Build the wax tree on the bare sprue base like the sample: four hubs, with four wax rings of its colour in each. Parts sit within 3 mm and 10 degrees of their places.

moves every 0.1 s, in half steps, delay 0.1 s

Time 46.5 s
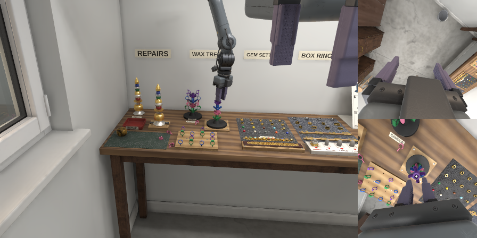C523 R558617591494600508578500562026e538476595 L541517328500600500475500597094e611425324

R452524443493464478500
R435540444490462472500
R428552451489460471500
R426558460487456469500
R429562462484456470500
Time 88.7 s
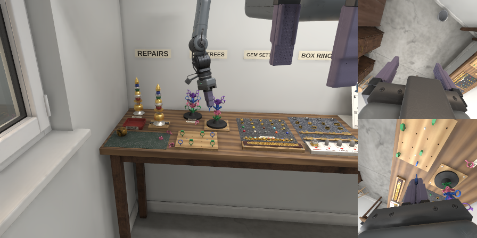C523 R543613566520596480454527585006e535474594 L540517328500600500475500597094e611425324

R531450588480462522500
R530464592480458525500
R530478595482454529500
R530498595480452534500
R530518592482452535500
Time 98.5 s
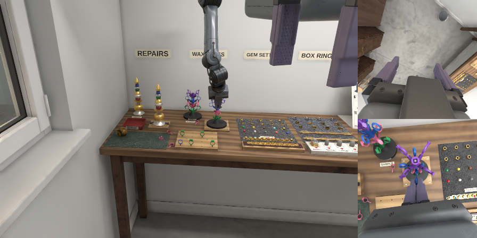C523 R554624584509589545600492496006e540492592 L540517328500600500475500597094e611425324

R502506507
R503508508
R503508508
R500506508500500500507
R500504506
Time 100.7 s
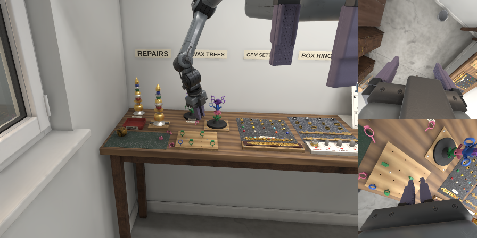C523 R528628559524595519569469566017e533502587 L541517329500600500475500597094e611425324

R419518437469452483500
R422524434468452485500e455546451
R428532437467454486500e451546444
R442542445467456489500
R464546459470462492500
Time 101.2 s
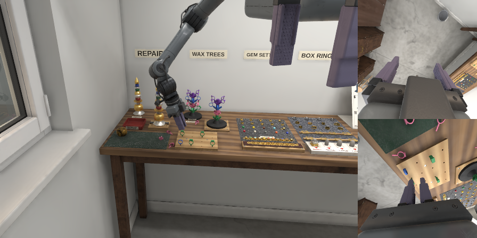C523 R506635541533594503528487595017e522515575 L540517328500600500475500597094e611425324

R486540477480474495500
R500530492490486499500
R504518498496494499500
R503508500
hold
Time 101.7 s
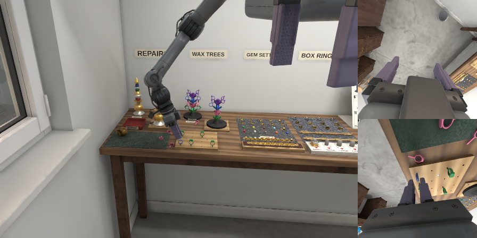C523 R504644536537593496511500599017e517522565 L541517328500600500475500597094e611425324

hold
R501500501
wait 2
R506512500
R510524501
R511528499
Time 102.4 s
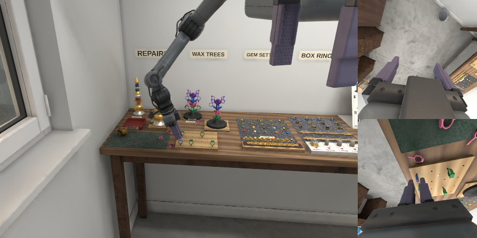C523 R504645537537593496511500599017e517523565 L540517329500600500475500597094e611425324

R508522500
R506512500
hold
hold
R499500499500500500490
hold
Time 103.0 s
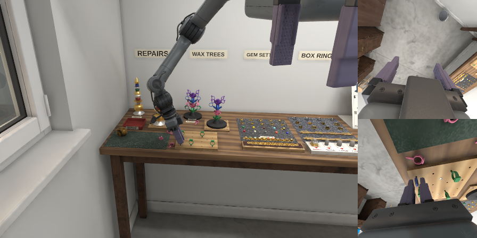C523 R506649537537593496511500599017e518526563 L540517328500600500475500597094e611425324

hold
hold
hold
hold
R500498500
R500486500
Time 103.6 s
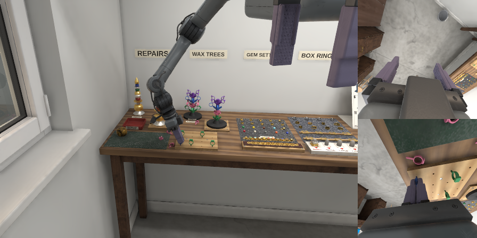C523 R506649537537593496511500599006e518526562 L540517328500600500475500597094e611425324

R503474503
R516472518500498503500
R534474534500498506500
R553472548502500507500
R566468555502500510500
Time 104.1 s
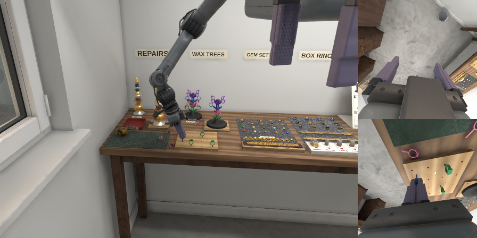C523 R510644540535594497510500600006e521520570 L540517328500600500475500597094e611425324

R576468556499498513500
R581470554501498514500
R582470547501498517500
R584468541502498518500
R585468540502498521500
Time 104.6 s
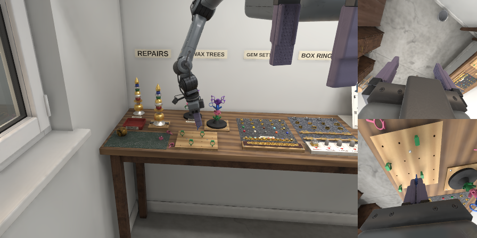C523 R530635554523597499509499600006e533502587 L540517328500600500475500597094e611425324

R585470537501498523500
R584468538503498524500
R581468541503496524500
R576468547504496525500
R571468556504498528500
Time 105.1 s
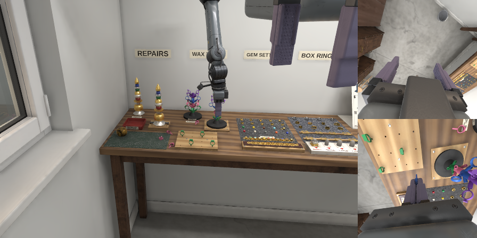C523 R554626565503600502506498600006e540486594 L540517328500600500475500597094e611425324

R565470565504498528500
R557474574504496528500
R545482579506496532500
R531492579506496535500
R506508565506496535500
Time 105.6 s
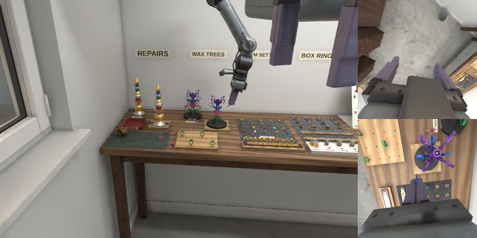C523 R572618584477597506504494600006e548489595 L540517329500600500475500597094e611425324

R482522546506496532500
R472526525505498524500
R472524510504500514500
R482514502
R493506499
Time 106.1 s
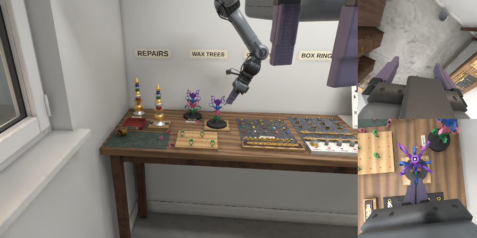C523 R569622595454588510503491600006e559501592 L541517328500600500475500597094e611425324

hold
R497502500
hold
hold
hold
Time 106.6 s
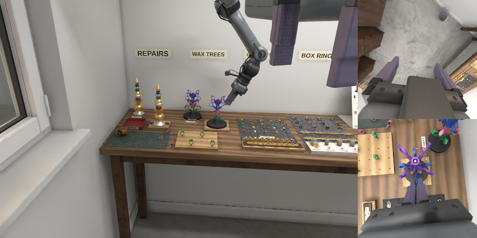C523 R568623595454588510503491600006e559501591 L540517328500600500475500597094e611425324

R499502499499504499500
R496504499500506497500
R493504499500504497500
R494506500
R493506502
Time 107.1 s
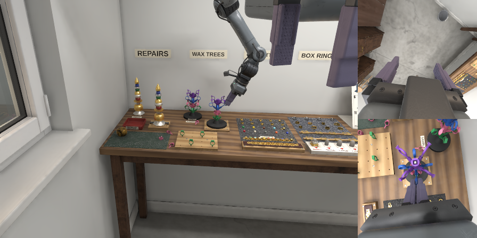C523 R567624595455589511506491599006e558500592 L540517328500600500475500597094e611425324

R492506500
R492506500
R493508502500500500510
R496506502500500500507
hold
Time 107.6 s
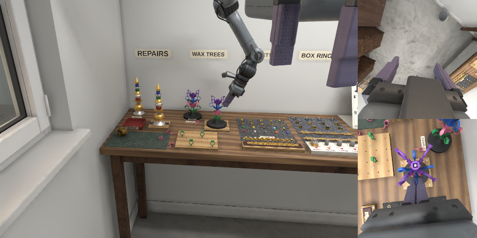C523 R565626595455589511506491599006e558501592 L540517328500600500475500597094e611425324

R500500500
hold
hold
hold
hold
R517484496
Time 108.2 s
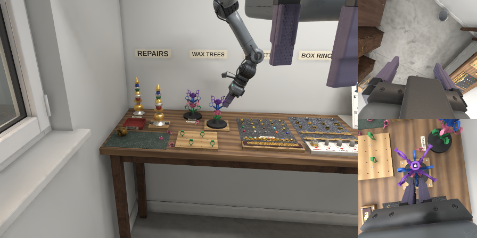C523 R565626595455589511506491599013e558501592 L540517328500600500475500597094e611425324

R535466494500502500517
R539452490501504499500
R522444482501508499500
R487446475500518497500
R453456468500526497500
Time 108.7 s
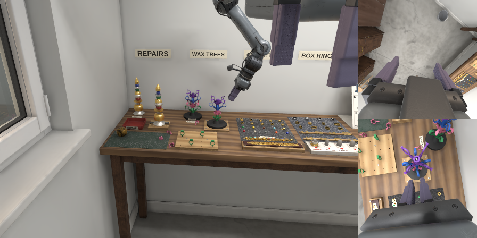C523 R571615592457589514511490599024e557496593 L541517328500600500475500597094e611425324

R425474464503534497500
R413490462503542497500
R408504462503546497500
R410514462504548498500
R415520463507548501500
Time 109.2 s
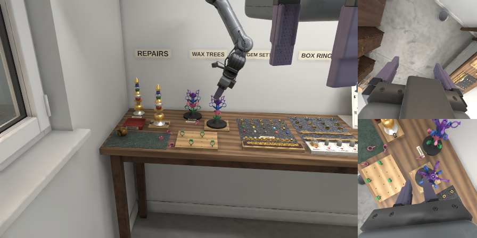C523 R549611582468590530546487588030e545485595 L540517329500600500475500597094e611425324

R420526466509546502500
R431528469510542504500
R438528473510538504500
R441530473509534505500
R434534475510534507500
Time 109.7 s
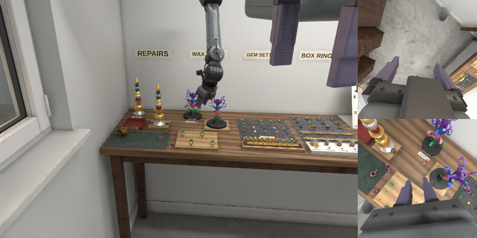C523 R529618574480585548577483561030e541491593 L541517328500600500475500597094e611425324

R432538474512536508500e535606464
R428542475513538509500
R427546477515538511500
R419546473515534511500
R417548473513530512500
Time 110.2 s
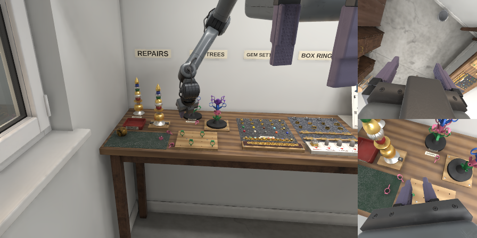C523 R508629567492577563595486529030e548519581 L541517328500600500475500597094e611425324

R417550476515528513500
R414550479515526513500
R420548478513522512500
R428546484513520512500
R450540490509516511500
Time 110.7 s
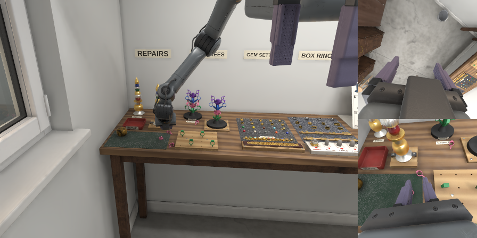C523 R486643561502567574600495502030e535539557 L540517328500600500475500597094e611425324

R473532494506510508500
R490522502
R497510500
R500504503
hold
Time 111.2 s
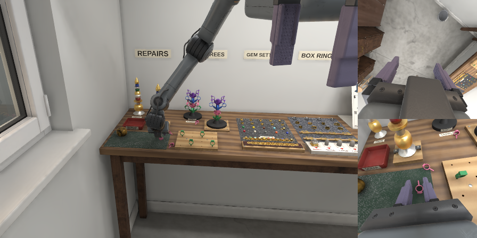C523 R481649560504564577600500495030e525542543 L540517328500600500475500597094e611425324

hold
hold
hold
R501512499
R501522499
R500524497
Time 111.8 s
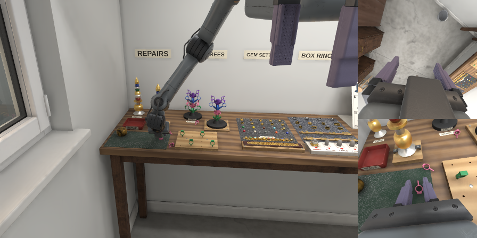C523 R481650560503564577600500496030e525542542 L540517329500600500475500597094e611425324

R497518500500500500492
R499510501
hold
hold
R503500500
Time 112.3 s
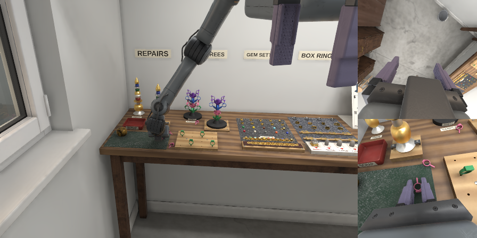C523 R481654560503564577600500496022e523543537 L540517328500600500475500597094e611425324

R506484500490500499500
R510464498479500500500
R523452507463500499500e562468613
R540450504449500500500e582458618
R555452504442498501500
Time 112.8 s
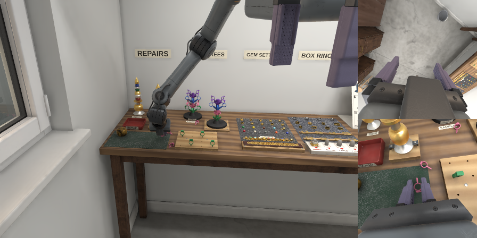C523 R484648559504576565600499496022e531540553 L540516328500600500475500597094e611425324

R567458504441498500500
R574466502439498499500
R575474501438498500500
R576484499438498500500
R573492496439498499500
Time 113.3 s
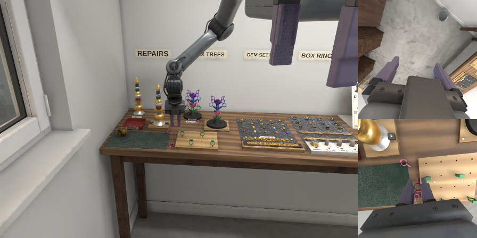C523 R502638560502599515600498499022e553522579 L540517329500600500475500597094e611425324

R565502497438498500500
R558514499439498502500
R544526502445498501500
R530536500450500501500
R511534499466500502500
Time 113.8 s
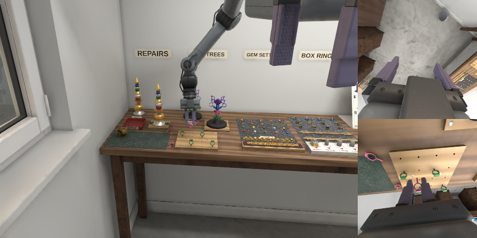C523 R518640560502592461600499502022e560515584 L541517329500600500475500597094e611425324

R504526498480500501500
R500514500
R500506500
hold
R500502500
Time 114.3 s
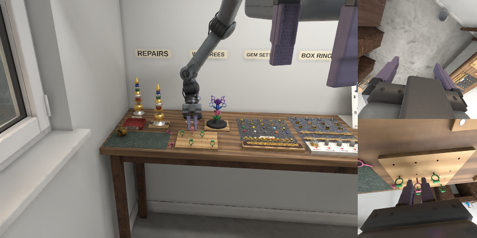C523 R520646560501584445600500501022e554523578 L540517328500600500475500597094e611425324

hold
hold
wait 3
R500504500499496499500
R499508501499494499500
R499510501
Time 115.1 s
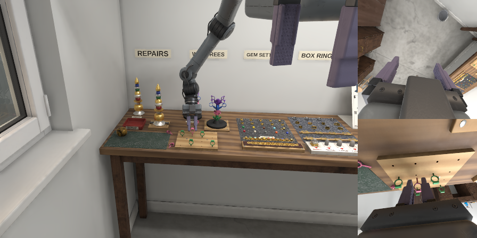C523 R520647560502583445600500503022e553524578 L541517328500600500475500597094e611425324

R501512501
R500514500
R499512499
R500508500
hold
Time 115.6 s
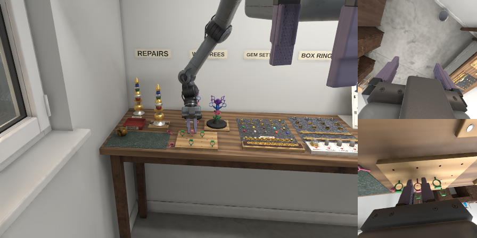C523 R520650560503583445600500504022e549527575 L540517328500600500475500597094e611425324

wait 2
R500500500500500500504
hold
R500490506
R499474516503502500500
R492462517510508495490
R482456502518514492500
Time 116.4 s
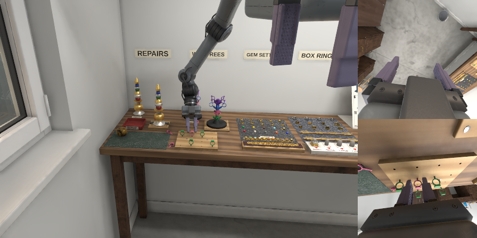C523 R520648561502584445600499503026e551525577 L540516328500600500475500597094e611425324

R465462476525520490500
R451474453531524490500
R442490436531526493500
R440506432529526494500
R440518432529526494500
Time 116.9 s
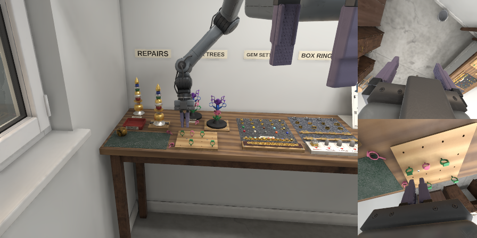C523 R509640554501594467598493483013e558519582 L540517328500600500475500597094e611425324

R436526434528526496500
R440532441527526497500
R451534450528524499500
R466534466524520500500
R485530484514512499500
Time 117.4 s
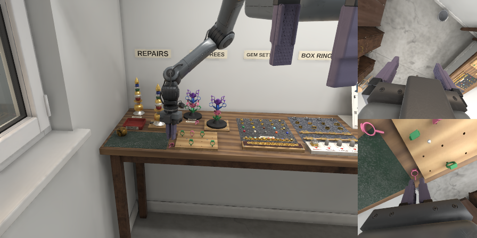C523 R493647537500600493591497458013e550534567 L540517328500600500475500597094e611425324

R497522497508506500500
R499512501
hold
hold
R500500500
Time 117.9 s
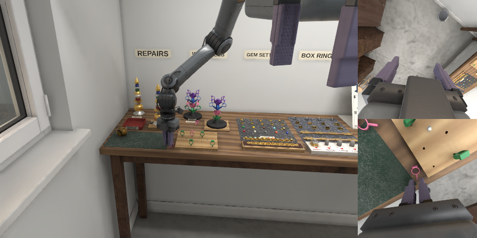C523 R491652535500600500588500452013e548538562 L541517328500600500475500597094e611425324

hold
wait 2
R501512501
R501522501
R500524500
R499518499500500500487
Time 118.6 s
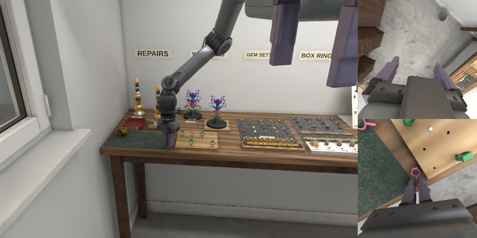C523 R491654535500600500588500452013e547539561 L541517328500600500475500597094e611425324

R500510500
R501504501
hold
hold
hold
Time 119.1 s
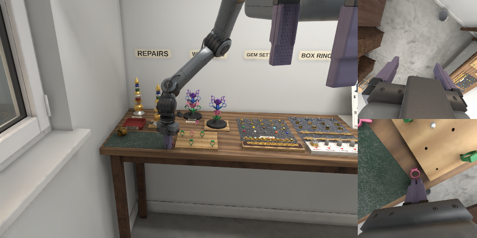C523 R491657535500600500588500452002e546540559 L540517329500600500475500597094e611425324

R501502499
R493502496
R486502495500500500525
R484502497
hold
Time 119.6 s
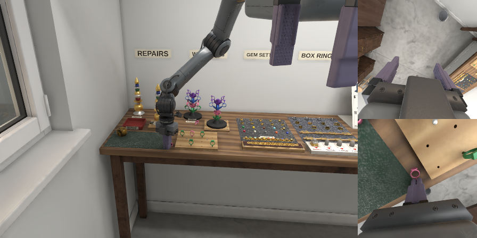C523 R489657535500600500588500452002e545540559 L540517329500600500475500597094e611425324

hold
hold
hold
R494500503499502501500
R497494503490502505500
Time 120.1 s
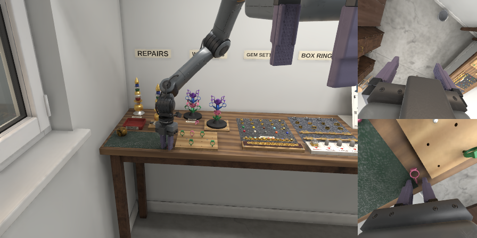C523 R489657534500600500588500452027e545540558 L541517328500600500475500597094e611425324

R503488506479500511500
R506484511468498517500
R506482511459500522500
R503482511454500523500
R506484511454500523500
